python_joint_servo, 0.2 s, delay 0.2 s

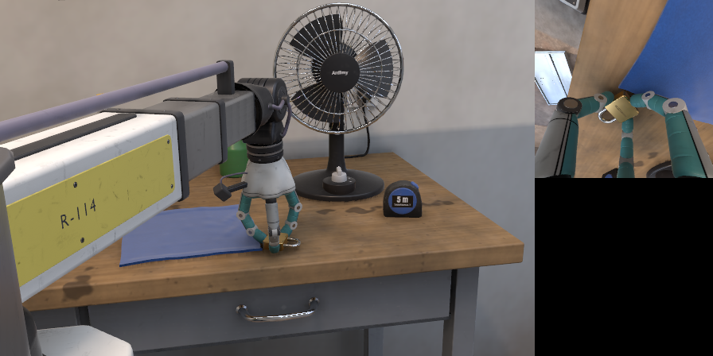R joints 29 101 101 -1 -85 -26, 628 -326 16, 8 -6 -100, 100 -5 8, 33, tips 0 -25 146, 16 9 142, -22 20 146. Torso joints 681. Camera -354 -179 424, 95 -14 -29, -15 -99 -3
arm.servo_j([0.510, 0.101, 0.101, -0.012, -1.477, -0.453])
arm.gripper.move(0.033)
arm.move_thumb(0.000, -0.025, 0.146)
arm.move_index(0.016, 0.009, 0.142)
arm.move_middle(-0.022, 0.020, 0.146)
torso.move(0.681)

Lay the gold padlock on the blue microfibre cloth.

arm.servo_j([0.511, 0.064, 0.064, -0.006, -1.173, -0.450])
arm.gripper.move(0.018)
arm.move_thumb(0.000, -0.011, 0.140)
arm.move_index(0.012, 0.008, 0.140)
arm.move_middle(-0.009, 0.004, 0.139)
